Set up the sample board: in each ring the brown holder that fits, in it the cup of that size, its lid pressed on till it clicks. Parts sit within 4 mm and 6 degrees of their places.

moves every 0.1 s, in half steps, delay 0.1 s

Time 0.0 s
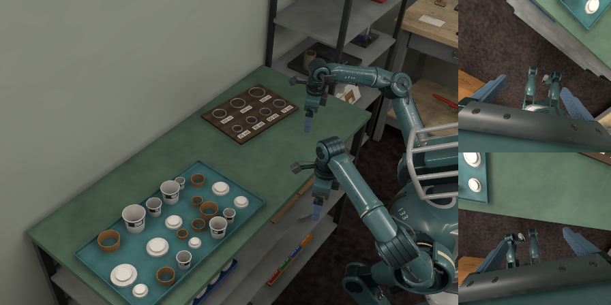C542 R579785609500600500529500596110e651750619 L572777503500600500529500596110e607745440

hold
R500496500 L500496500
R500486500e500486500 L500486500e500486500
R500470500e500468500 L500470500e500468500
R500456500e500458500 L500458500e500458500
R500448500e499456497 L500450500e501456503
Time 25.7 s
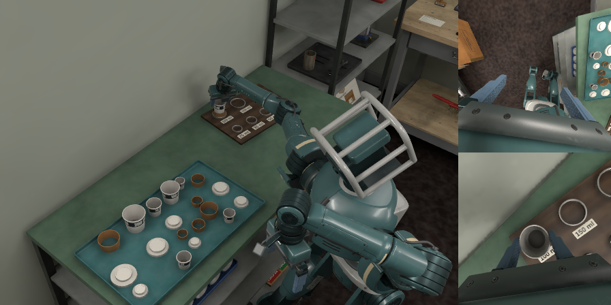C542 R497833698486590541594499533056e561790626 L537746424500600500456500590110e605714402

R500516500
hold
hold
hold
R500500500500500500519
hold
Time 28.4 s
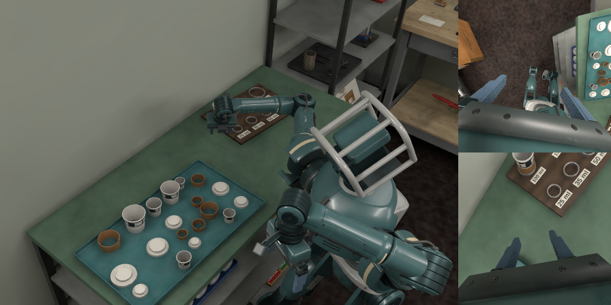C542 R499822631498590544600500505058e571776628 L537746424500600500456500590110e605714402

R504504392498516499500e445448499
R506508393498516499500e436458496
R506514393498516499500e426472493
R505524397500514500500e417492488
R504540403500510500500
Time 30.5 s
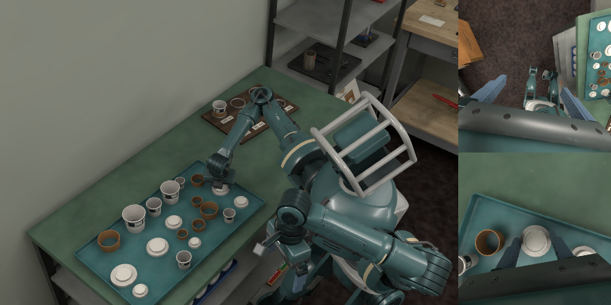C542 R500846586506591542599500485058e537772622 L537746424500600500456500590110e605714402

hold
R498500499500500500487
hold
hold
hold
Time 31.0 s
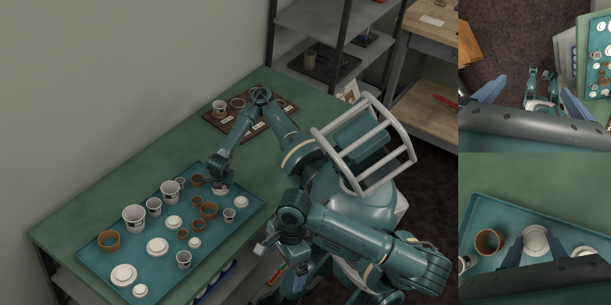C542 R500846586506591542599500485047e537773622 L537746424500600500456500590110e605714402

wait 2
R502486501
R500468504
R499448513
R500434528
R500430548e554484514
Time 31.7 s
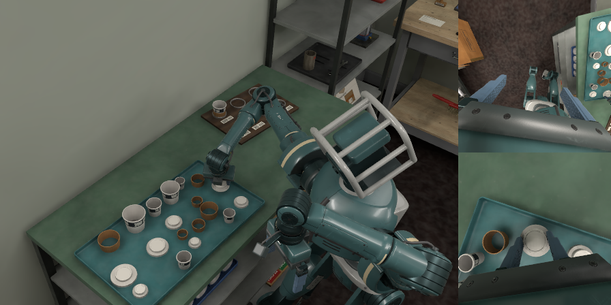C542 R500838588506591542599500486047e542770624 L536746424500600500456500590110e605714402

R499436571e570484519
R498450589500498500500
R496466597
R495478603503496499500
R495486603
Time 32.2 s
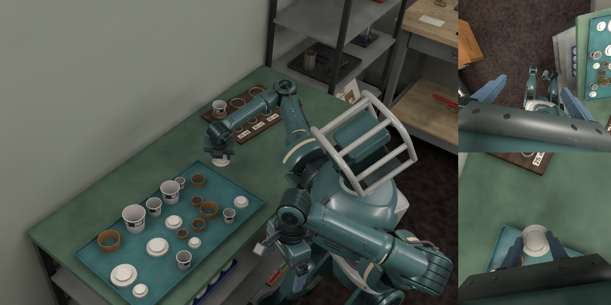C542 R500824610506591542599500487047e561764627 L537746424500600500456500590110e605714402

R496492604500496500500e547490499
R495496605e539496499
R495498605502496501500e531496499
R495500603502496501500e522494498
R495500603502496501500e514498499
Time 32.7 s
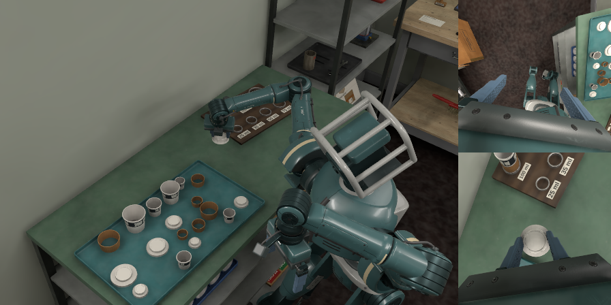C542 R499822638505590543600500490047e571762626 L537746424500600500456500590110e605714402

R495500603500496500500e504502500
R496500604500496500500e497504501
R495500603500496500500e490508501
R495500603502496501500e483508502
R493502602502496501500e476512502
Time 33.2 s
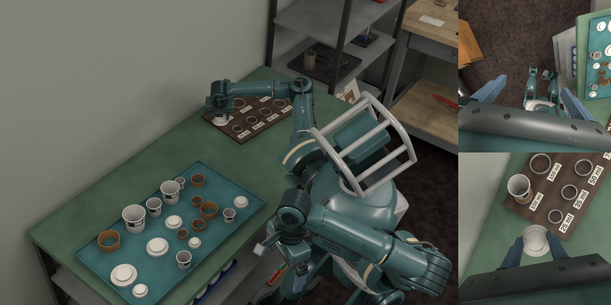C542 R498822666503590543600499493047e569764627 L537746424500600500456500590110e605714402

R493502602500496500500e464516503
R494502600
R495504589
R495504573502498501500
R494504552
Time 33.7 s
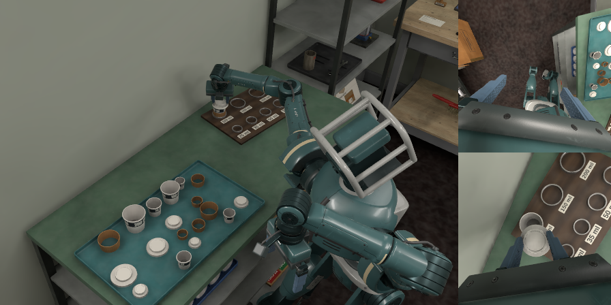C542 R498823693503590543600499495047e558768627 L537746424500600500456500590110e605714402

R495504529
R496504511
R498502503
hold
hold
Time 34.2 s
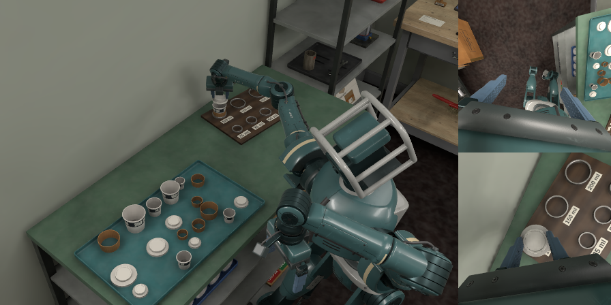C542 R498823699502590543600500496047e554769627 L537746424500600500456500590110e605714402

R497510498
R495520497
R495528497
R498532499
R500526500
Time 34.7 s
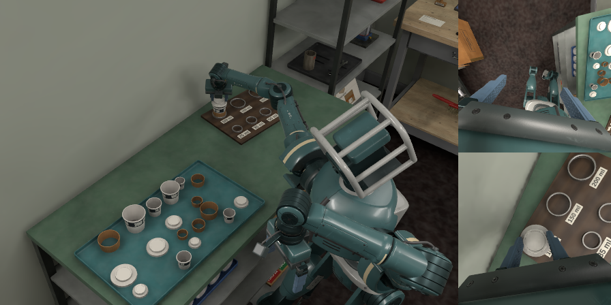C542 R497829698502590543600500496047e553770626 L537746424500600500456500590110e605714402

R500516500
R500512500
R499512502
R499518502
R499522502
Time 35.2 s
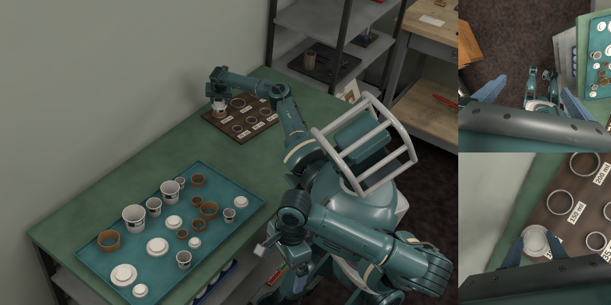C542 R497831698502590544600500496047e553771626 L537746424500600500456499590110e605714402

R499520502
hold
hold
R499510502
R498500499498500499513e501506503
R500498500498500499500
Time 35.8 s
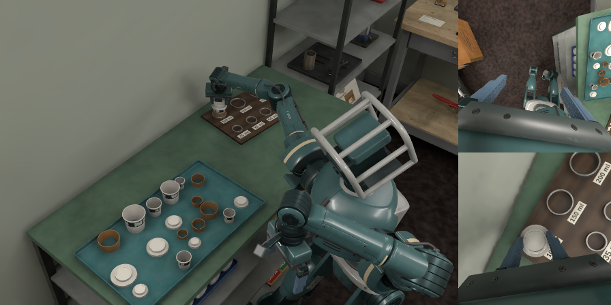C542 R497831698502590544600500496047e553771626 L537746424500600500456500590110e605714402

hold
hold
R498498499
R499486497
R498472492
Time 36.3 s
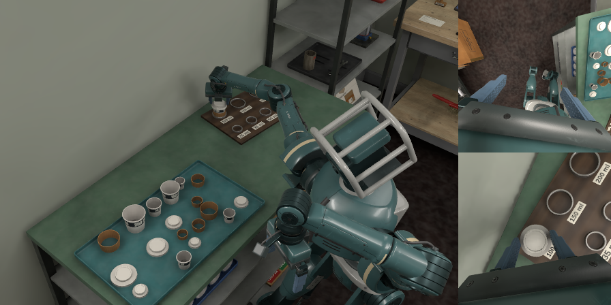C542 R497830698502590543600499496060e553771627 L536746424500600500456500590110e605714402

R497468464
R494474434498500499491
R490482409496498500500
R486488395495498502500e537490503
R486494391493498501500
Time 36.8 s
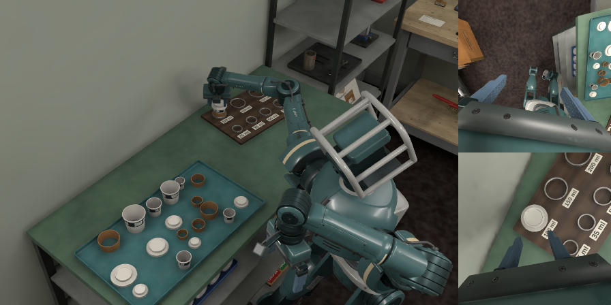C542 R494824680501591541600500497051e562766627 L537746424500600500456500590110e605714402

R486498391488496500500
R485500388487496499500
R486502386487496499500
R486502386487494499500e502508501
R486502386484494500500
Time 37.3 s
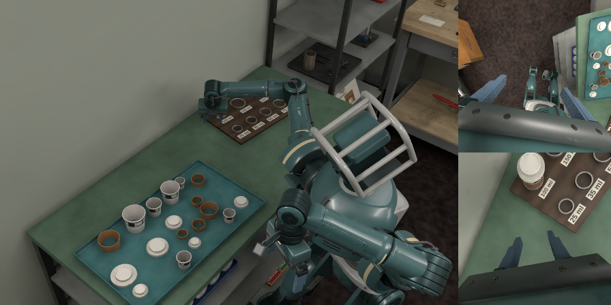C542 R490824650500595532600500501051e565765627 L537746424500600500456500590110e605714402

R485502388484494500500
R485504388485496498500
R485502388485496498500
R485502388485494498500e470512499
R487500389485494498500e464518498
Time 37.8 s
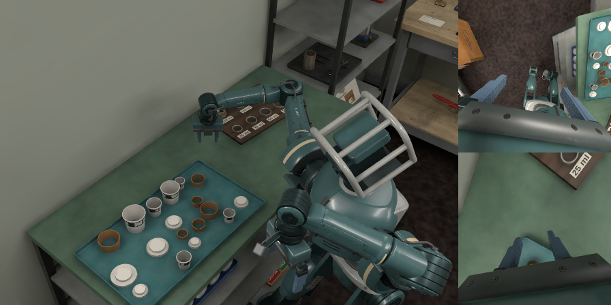C542 R486824620499598518600500506051e560767627 L537746424500600500456500590110e605714402

R487500389485494498500
R487502389487494499500
R487504389487494499500
R485508388488496498500
R486514391488496498500
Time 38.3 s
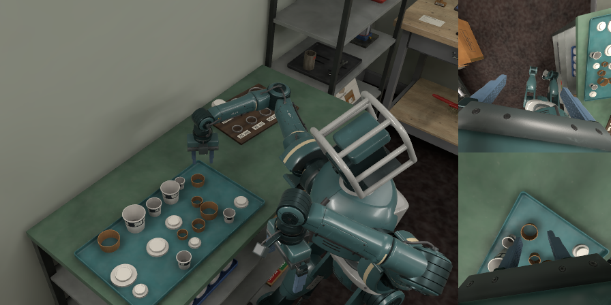C542 R482825593499600507599500511051e550770626 L537746424500600500456500590110e605714402

R487524394489496499500
R489536402493498501500
R491548423496498500500
R493554448
R496546475
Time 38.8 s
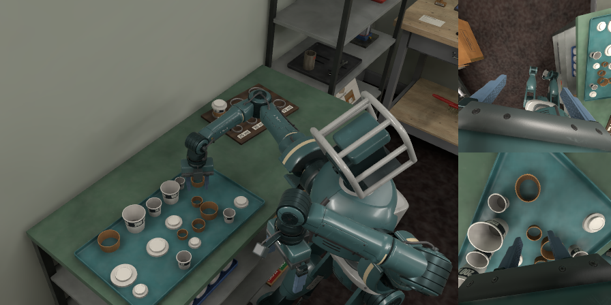C542 R479836567500600501599500513051e532775620 L536746424500600500456500590110e605714402

R499530490
R499514497
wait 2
R499500502
R499502502
R501510503
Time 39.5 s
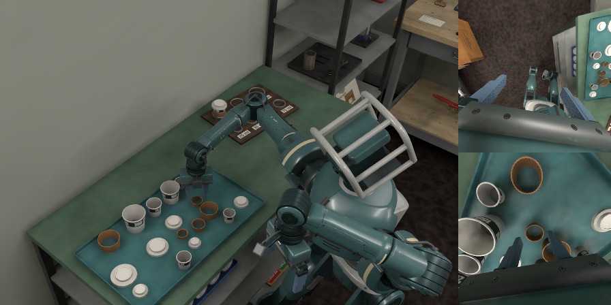C542 R478840566500600500599500513051e531776619 L537746424500600500456500590110e605714402

R501520503
R499528502
R500532500
R500524500
R500512500
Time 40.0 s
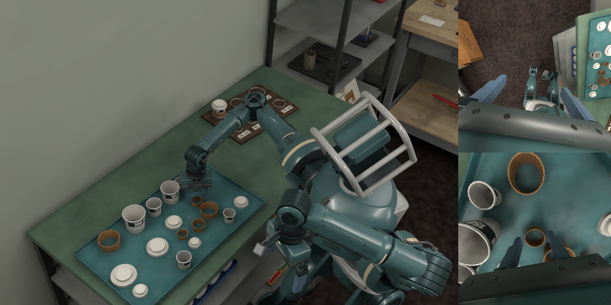C542 R479846566500600500599500513051e530776619 L536746424500600500456500590110e605714402

R500504500
hold
hold
R500500500500500500487
hold
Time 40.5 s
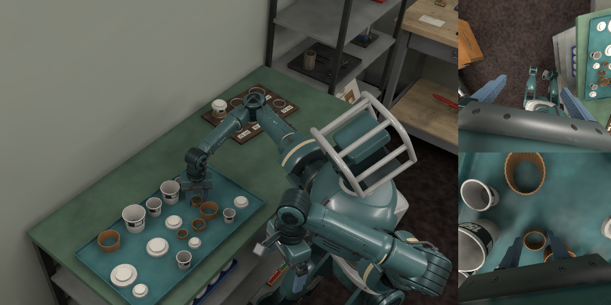C542 R479847566500600500599500513048e530776619 L537746424500600500456500590110e605714402

hold
hold
hold
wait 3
R502486501
R503472506
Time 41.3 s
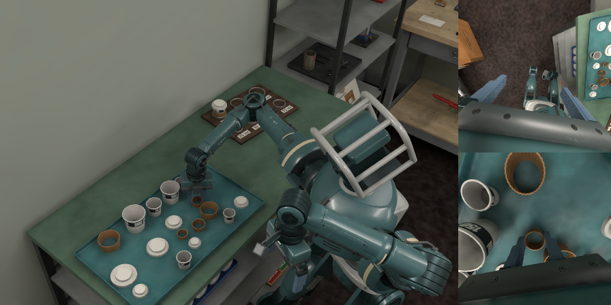C542 R479847566500600500599500513038e530776619 L537746424500600500456500590110e605714402

R502476508
hold
R500500500
R500500500
R502490505
R506478513
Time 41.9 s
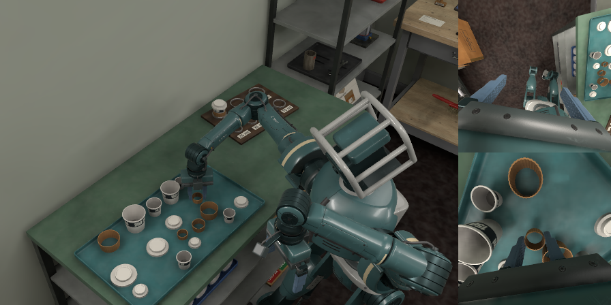C542 R479843567500600500599500513038e531775620 L536746424500600500456500590110e605714402

R515472534
R526472559
R534476582
R540482596
R543488603
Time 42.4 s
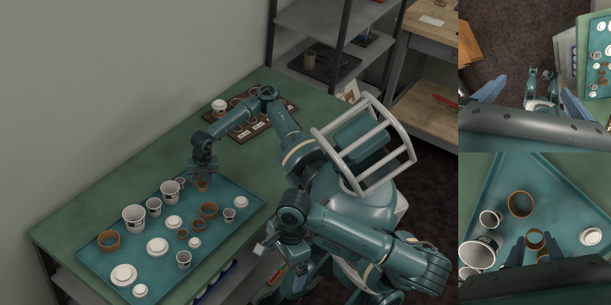C542 R485836582500600500599500513038e549768625 L537746424500600500456500590110e605714402

R546494602e590476512
R545498604
R545498604
R545498604
R545500604
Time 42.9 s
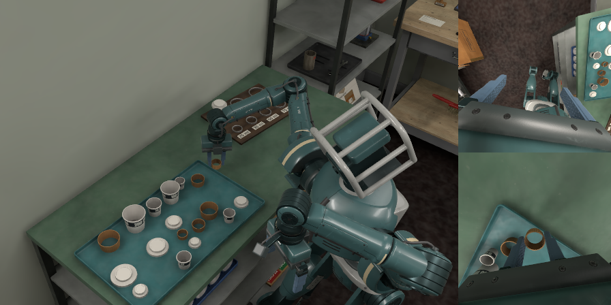C542 R498834610500600500599500513038e571761626 L537746424500600500456500590110e605714402

R544500605e554496494
R543500603e547504494
R543500603e540506495
R545500604
R545500604
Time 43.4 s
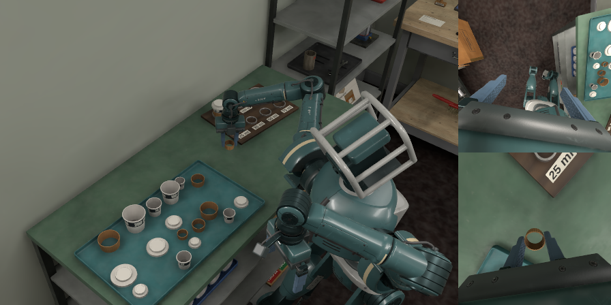C542 R510834638500600501599500513038e583762624 L537746424500600500456500590110e605714402

R545500604
R544502601
R545502604
R544504605e490522506
R543506603e482528508
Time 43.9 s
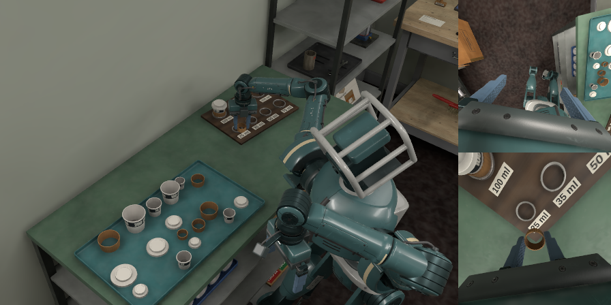C542 R523834666500600501599500513038e584765625 L537746424500600500456500590110e605714402

R539510593
R532514578
R522518554
R512520532
R504514514
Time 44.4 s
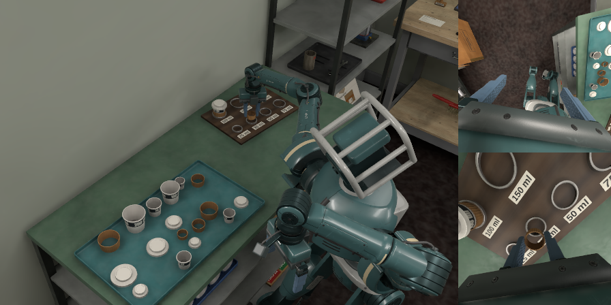C542 R532838686500600501599500513038e577771627 L537746424500600500456500590110e605715402

hold
R500500500
hold
hold
R500506500
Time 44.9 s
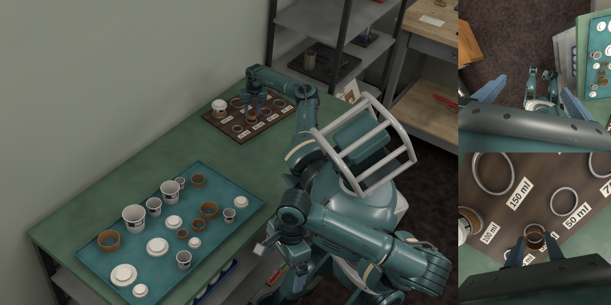C542 R533839687500600501599499513038e577771627 L537746424500600500456500590110e605715402

R500514500
R497520501
R497524501
R498520499
R500510500
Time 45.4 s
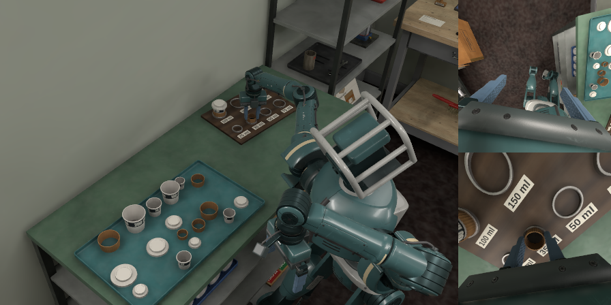C542 R532844687500600501599499513038e576773627 L536746424500600500456500590110e605715402

R500504500
hold
hold
R500500500500500500516
hold
hold
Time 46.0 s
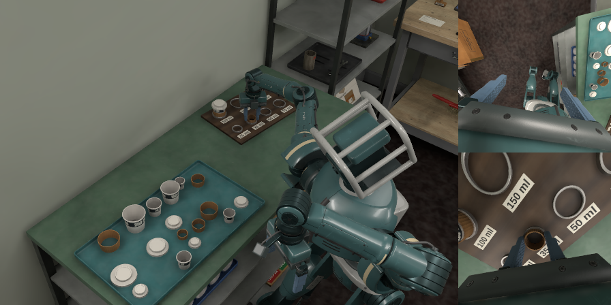C542 R532844687500600501599499513049e576774627 L537746424500600500456500590110e605715402

hold
R500494500
R500480500
R499466490
R487458465500502500500
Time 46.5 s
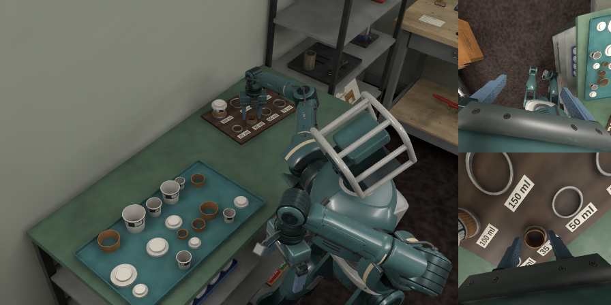C542 R532840686500600501599499513054e577771627 L536746424500600500456500590110e605715402

R477460439500504500500
R471472417502508501500e543472490
R466482405502514501500
R466490402502520501500
R469494400503526499500
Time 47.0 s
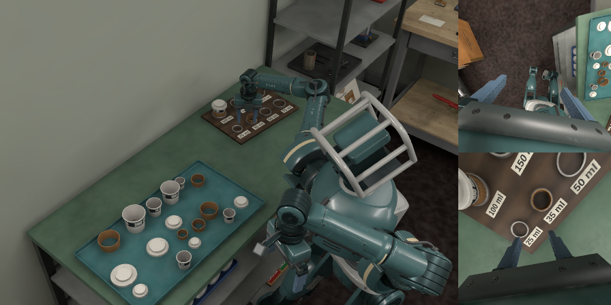C542 R525833667500600503600500505054e585764624 L537746424500600500456500590110e605714402

R472496399504532500500
R472498399504534500500e506480494
R474500400504536500500
R476500401505536498500
R478500400505536498500
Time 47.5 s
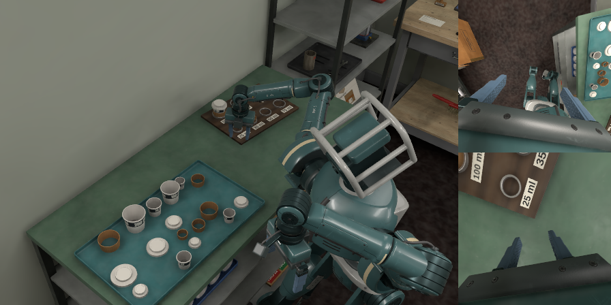C542 R517833638502600509596500472054e586756622 L537746424500600500456500590110e605714402

R481500400505538498500e469488503
R483502401504538498500e462496506
R484502399504536498500e457498508
R486500400504536498500e448502507
R488500399505536496500e439508509
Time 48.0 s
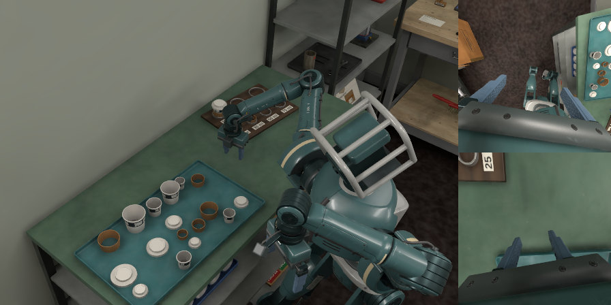C542 R511833610507599512582501442054e576754624 L537746424500600500456500590110e605714402

R489500397505536496500e431514509
R491500398504536498500e425522506
R494500398502538497500
R495500396503536495500
R496500394503532495500
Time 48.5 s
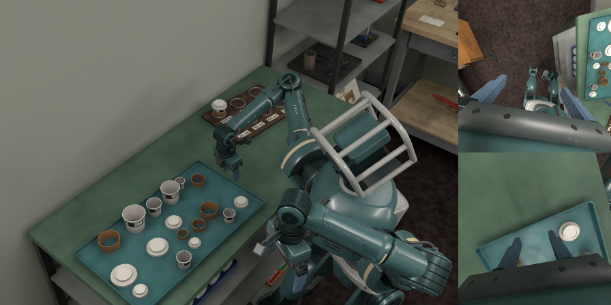C542 R509833582515598512558501419054e554760625 L537746424500600500456500590110e605714402

R498500393502528497500
R501502393501522498500
R501502397501516498500
R500502410499510497500
R500504427498506499500
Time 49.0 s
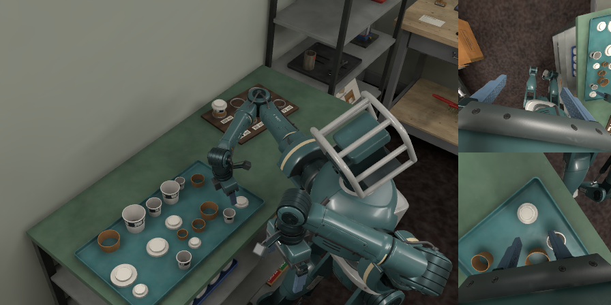C542 R508834555520598510543500410054e528776618 L536746424500600500456500590110e605714402

R501504450
R501504470
R500502488500500500500
hold
hold
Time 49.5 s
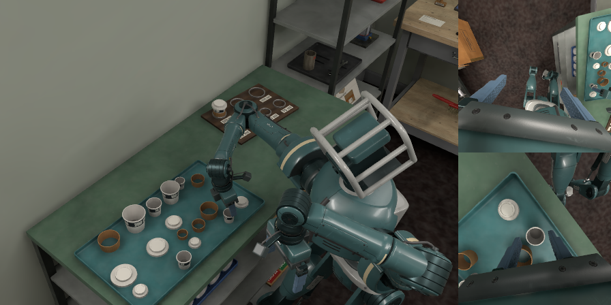C542 R509834547520598509542500409054e522781614 L537746424500600500456500590110e605714402

R500512500
R501524498
R501534498
R500536500
R500528500
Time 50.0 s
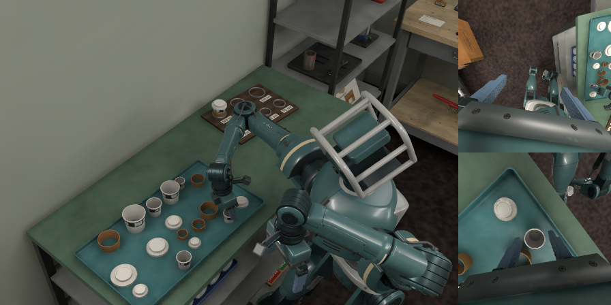C542 R509840547520598509542500409054e521782613 L537746424500600500456500590110e605714402

R500516500
hold
hold
R500500500500500500485
hold
